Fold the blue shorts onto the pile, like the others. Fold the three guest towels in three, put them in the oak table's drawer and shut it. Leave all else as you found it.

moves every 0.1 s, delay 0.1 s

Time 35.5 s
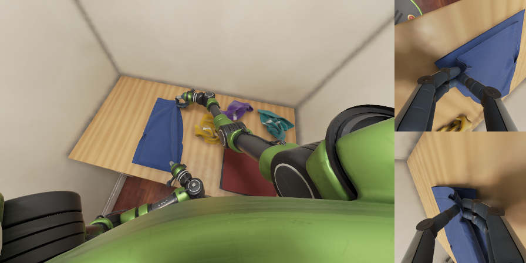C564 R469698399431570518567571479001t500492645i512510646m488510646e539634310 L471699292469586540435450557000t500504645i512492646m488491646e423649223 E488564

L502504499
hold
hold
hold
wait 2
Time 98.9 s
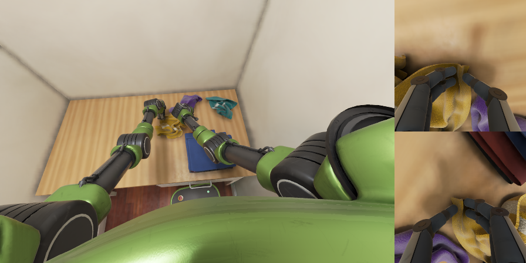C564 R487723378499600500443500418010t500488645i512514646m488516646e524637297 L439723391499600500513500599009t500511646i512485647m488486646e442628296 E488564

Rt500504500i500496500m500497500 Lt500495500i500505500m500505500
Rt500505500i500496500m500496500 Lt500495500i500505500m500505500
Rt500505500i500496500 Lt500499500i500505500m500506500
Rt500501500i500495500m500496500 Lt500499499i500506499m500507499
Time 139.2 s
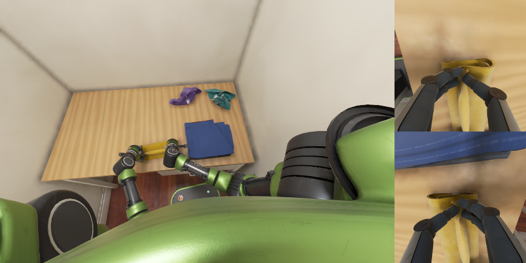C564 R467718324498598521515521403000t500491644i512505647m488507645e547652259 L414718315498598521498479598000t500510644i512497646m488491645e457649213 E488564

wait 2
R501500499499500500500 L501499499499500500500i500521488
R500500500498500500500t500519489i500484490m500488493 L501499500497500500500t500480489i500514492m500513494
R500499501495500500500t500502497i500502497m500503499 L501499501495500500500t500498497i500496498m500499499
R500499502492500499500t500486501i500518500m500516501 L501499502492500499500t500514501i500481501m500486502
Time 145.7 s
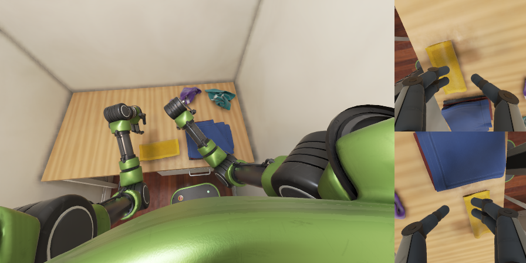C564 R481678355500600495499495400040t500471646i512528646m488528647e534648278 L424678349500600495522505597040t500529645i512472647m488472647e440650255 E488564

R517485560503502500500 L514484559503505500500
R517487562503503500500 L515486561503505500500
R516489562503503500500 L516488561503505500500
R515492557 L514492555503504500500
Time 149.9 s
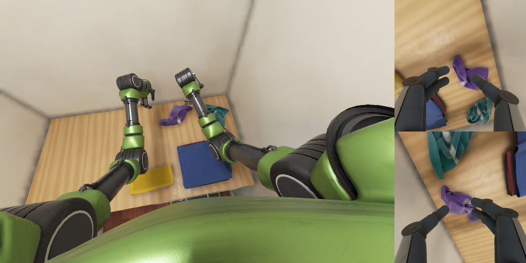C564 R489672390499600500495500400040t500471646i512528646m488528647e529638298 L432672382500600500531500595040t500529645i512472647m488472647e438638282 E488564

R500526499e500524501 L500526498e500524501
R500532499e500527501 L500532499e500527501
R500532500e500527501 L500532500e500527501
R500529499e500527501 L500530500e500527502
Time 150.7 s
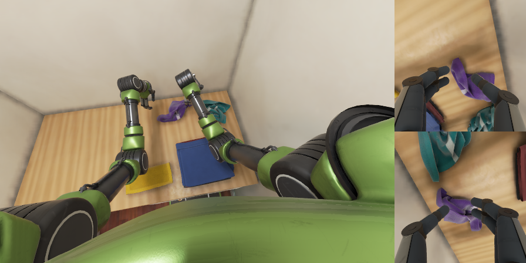C564 R489674390499600500495500400040t500471646i512528646m488528647e529639298 L432674382500600500531500595040t500529645i512472647m488472647e438638282 E488564

hold
hold
L500500499
hold
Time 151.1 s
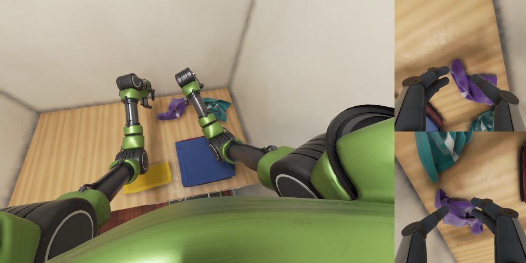C564 R489672390499600500495500400040t500471646i512528646m488528647e529638298 L432672382500600500531500595040t500529645i512472647m488472647e438638282 E488564

hold
R499501500t500492500i500509500m500509500 L501501499t500495500i500505500m500505500
R497501501500499500500t500489500i500511500m500511500 L501503499500499500500
R494502502500498500500 L501507498500498500500t500495500i500505500m500505500
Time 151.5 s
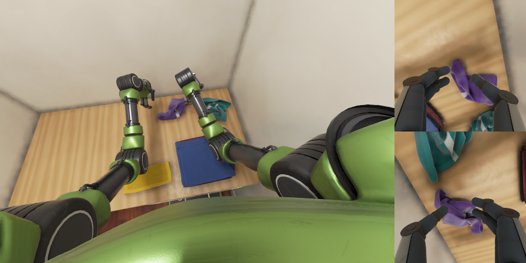C564 R489672390499600500495500400052t500465646i512534646m488534647e529638299 L432672382500600500531500595033t500526645i512475647m488475647e438638282 E488564

R492504503500496500500 L501511498500497500500t500496499i500503499m500503499
R488506505500495500500 L502515497500496500500t500489497i500508498m500509498
R485508507500494500500 L503520496500496500500t500499500i500501500m500501500
R482509508500493500500 L503523496500495500500t500502501
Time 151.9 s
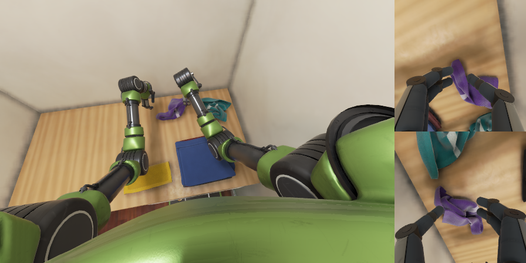C564 R486674391500600500499500400061t500460646i512538646m488538647e528637300 L432676382500600500528500596021t500518644i512480645m488481646e439639281 E488564

R481509509501493500500 L503524496500495500500
R481509509501493500500 L503523497500494500500
R482510509500493500500 L503524496500494500500m500499500
R482510509500493500500 L503524496500494500500t500501500
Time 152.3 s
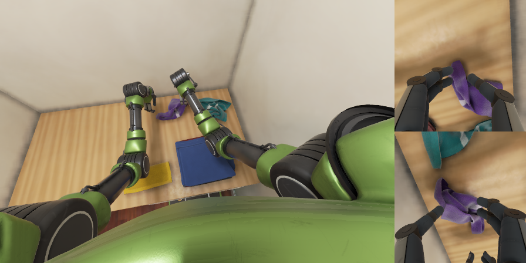C564 R480677394500600500506500400061t500460646i512538646m488538646e526635302 L433684381500600500522500598026t500522645i512479646m488479646e440640279 E488564

R482509509500493500500 L503524496500495500500
R484508508501493500500 L503521496500495500500
R486506506 L502517497
R490505504500496501500 L501512497501497500500
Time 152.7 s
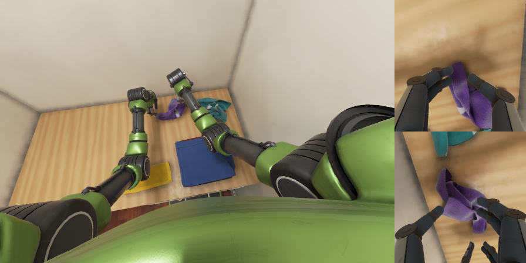C564 R475680397500600500514500401061t500460646i512538646m488538646e522631306 L434691380500600500516500599027t500523645i512479646m488478646e440641277 E488564

R494503502500497501500 L501508498
hold
L501502499500499500500
L501500499
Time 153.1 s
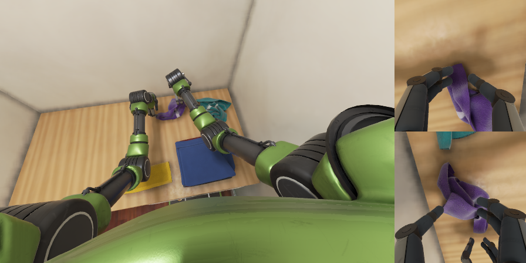C564 R473681398500600500517500402061t500460646i512538646m488538646e521630307 L434694380500600500514500599027t500523645i512479646m488478646e441642276 E488564

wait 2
R500500499501500500500 L500500499
R500501499502500500500 L500501499
R500504499503500500500 L500504499
R500507498505500501500 L500507499
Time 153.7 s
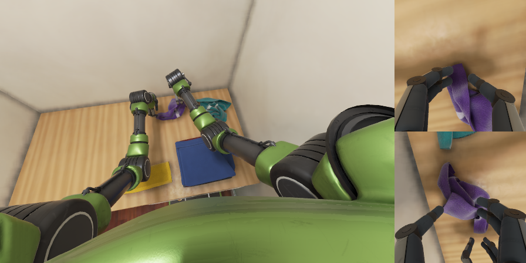C564 R472682399500600501517501402061t500460646i512538646m488538646e521630307 L434694380500600500514500599027t500523645i512479646m488478646e441642276 E488564

R501510498507500502500 L501510499
R501513497509500502500 L501513499
R501514498510500502500 L501514499
R500515497510500502500 L501515499
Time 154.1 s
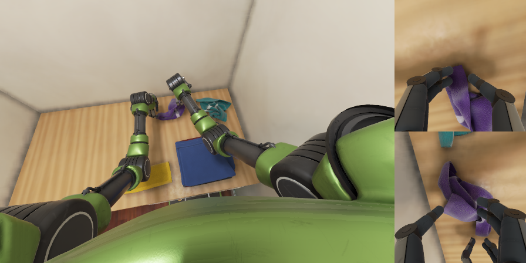C564 R472685398498600508517508402061t500460646i512538646m488538646e523634302 L434698380500600500514500599028t500523645i512479646m488478646e441642276 E488564

R501513498509500502500 L500513500
R500511498508500502500 L500511500
R500508498 L500508500
R500505498504500501500
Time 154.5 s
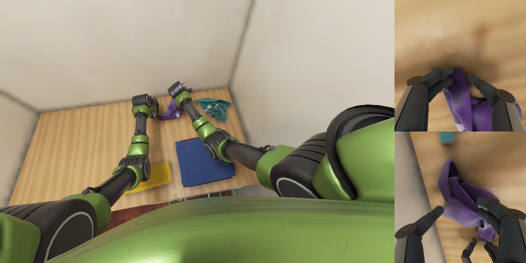C564 R472689398496598518517518403061t500460646i512538646m488539646e525637298 L434702380500600500514500599028t500523645i512479646m488478646e441641276 E488564

L501503499
hold
hold
Lm500499501
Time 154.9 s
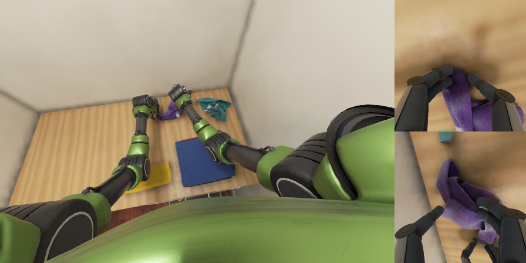C564 R472691398496598520517521404061t500460646i512538646m488538646e525638298 L434703380500600500514500599027t500523645i512479646m488479646e441641277 E488564

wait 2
R501499500t500505500i500495500m500495500 Lt500495500i500504500m500504500
hold
Rt500505500m500495500 Lt500495500i500504500m500504500
Rt500505500i500495500m500495500 Lt500495500i500504500m500504500
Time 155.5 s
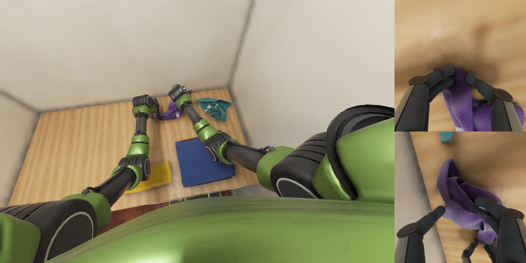C564 R472690398496598520517521404053t500464646i512534646m488534647e525638298 L434703380500600500514500599020t500519645i512482646m488481646e441641277 E488564

Rt500505500i500495500m500495500 Lt500495500i500504500
Rt500505500m500495500 L500500499t500495500i500504500m500503501
Rt500505500i500495500m500495500 Lt500495500i500504500m500503501
Rt500505500i500495500m500495500 Lt500495500i500504500m500504500
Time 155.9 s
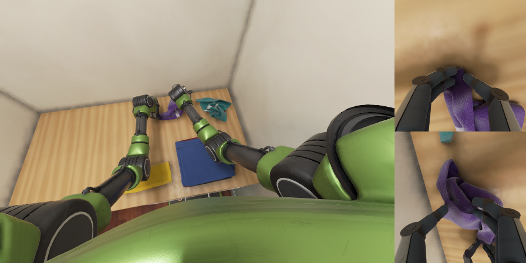C564 R472690398496598520517521404043t500469646i512530646m488530647e525638298 L434703380500600500514500599012t500514645i512486646m488484646e441641277 E488564

Rt500505500m500495500 Lt500495500i500504500m500505500
Rt500505500i500496500m500495500 Lt500495500i500505500
Rt500505500i500496500m500495500 Lt500495500i500505500m500504500
Rt500505500i500496500m500495500 Lt500495500i500505500m500504500
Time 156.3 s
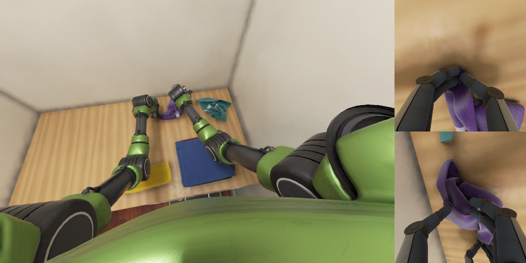C564 R472691398496598520517521404030t500476646i512524646m488523647e525638298 L434703380500600500514500599000t500507646i512491647m488489646e441641277 E488564

Rt500505500i500496500m500495500 Lt500495500i500505500m500504500
Rt500505500i500496500m500495500 Lt500495500i500505500m500504500
Rt500505500i500496500m500495500 Li500505500m500505500
Rt500505500i500496500m500495500 Lt500493497i500505498m500504499
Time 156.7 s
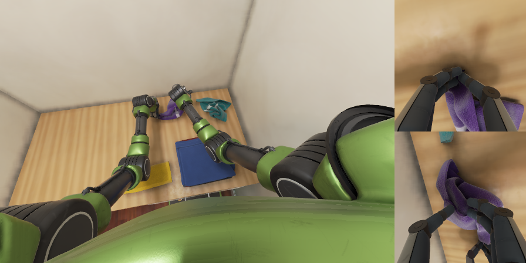C564 R472690398496598520517521404021t500481646i512520646m488518647e525638298 L434703380500600500514500599000t500505647i512495647m488489647e440641277 E488564

Rt500505500i500496500m500495500 Lt500481490i500514493m500514494
Rt500505500i500496500m500495500 Lt500472482i500522488m500522489
Rt500505500i500496500m500495500 Lt500470479i500524486m500525487
Rt500505500i500496500m500495500
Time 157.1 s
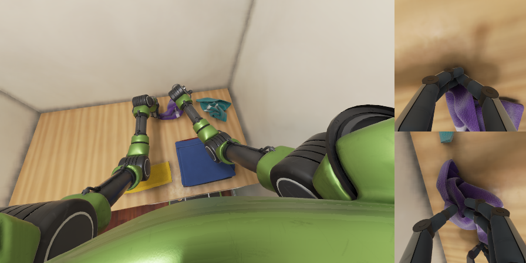C564 R472691398496598520517521404008t500488646i512515646m488512647e525638298 L434703380500600500514500599000t500499644i512499646m488490647e440641277 E488564

Rt500505500i500496500m500494500 Li500521487
Rt500506500i500496500m500494500 Lt500478484i500517489
Rt500506500i500496500m500494500 Li500517490
Rt500506499i500496500m500494499
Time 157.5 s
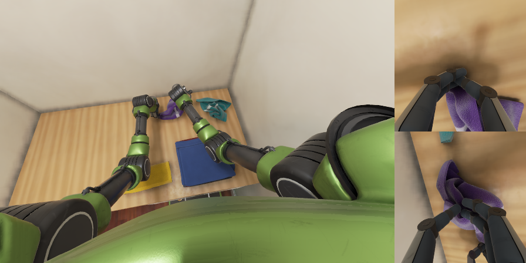C564 R472690398496598520517521404000t500494646i512511646m488506647e525638298 L434703380500600500514500599000t500496642i512503644m488492646e441641277 E488564

Ri500495500m500494499
Ri500495500
Rt500503500i500495500
Ri500495500
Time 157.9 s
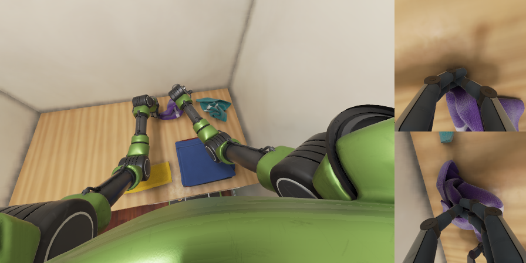C564 R472690398496598520517521404000t500496646i512506647m488504648e525638298 L434703380500600500514500599000t500496642i512503644m488492646e441641277 E488564

Ri500494500m500496499
Rt500508496i500495498m500493497
Rt500519489i500486493m500484492
Rt500528481i500479487m500476486
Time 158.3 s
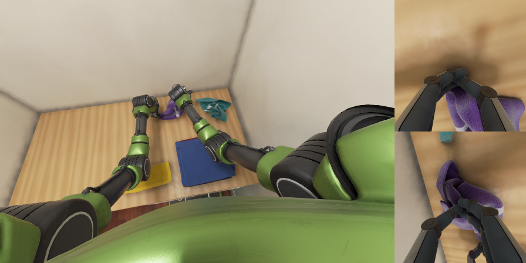C564 R472690398496598520517521404000t500498646i512504647m488503647e525638298 L434703380500600500514500599000t500496642i512503644m488492646e441641277 E488564

R500499500t500529479i500477486m500474485
R500499501t500527481
R500500502t500524483m500479487
R500500502i500481489
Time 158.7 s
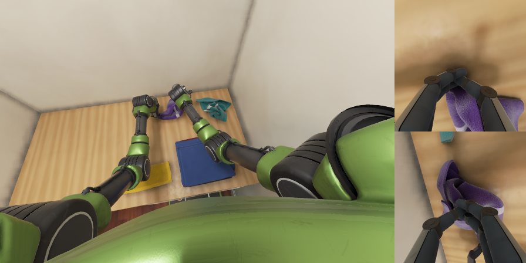C564 R472690399496598520517521404000t500503642i512500645m488497645e525637298 L434703380500600500514500599000t500496642i512503644m488492646e441641277 E488564

R500500503m500481488
R500500503
R499500504
R499500504
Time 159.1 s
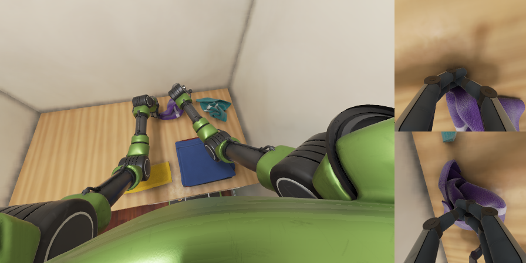C564 R472691400496598520517520404000t500504642i512500645m488497644e525637299 L434703380500600500514500599000t500496642i512503644m488492646e441641277 E488564

R499500504t500522484
R500500504
R500500503
R500500503
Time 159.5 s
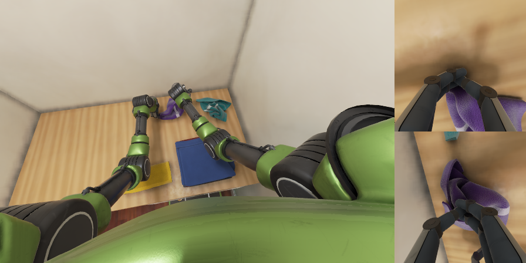C564 R472691402496598520517521404000t500504642i512500645m488496644e524636300 L434703380500600500514500599000t500496642i512503644m488492646e441641277 E488564

hold
R500500501
hold
hold
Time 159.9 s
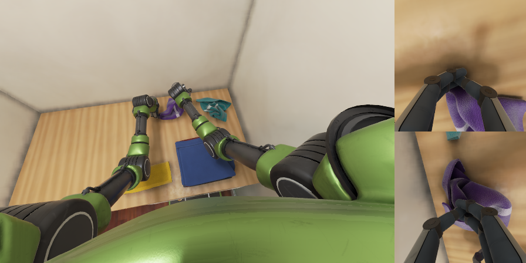C564 R471691402496598520517521404000t500504642i512500645m488496644e524635301 L434703380500600500514500599000t500496642i512503644m488492646e441641277 E488564

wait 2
R501498499t500517487i500485491m500487491 L500499499t500483487i500512492m500519490
R503498498499500500500t500497498i500503498m500505499 L499498499t500503498i500495500m500503497
R505496496t500478503i500520502m500527503 L497495498t500522502i500476502m500484500
R507495494497500499500t500466504i500527502m500532503 L496492497t500533504i500471503m500481501
R510492493496500499500 L495488496t500535505m500475502
